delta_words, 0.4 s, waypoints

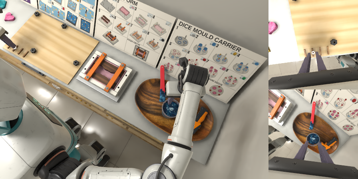R 178 751 211, 0 100 0, 100 0 -2, 45. L -703 906 589, 0 100 0, 87 0 -49, 22. Base. Camera 962, 0 94 33, 100 0 0

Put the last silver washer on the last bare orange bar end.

R right 0 L down 27 near 1 tipaway 0 B500500500
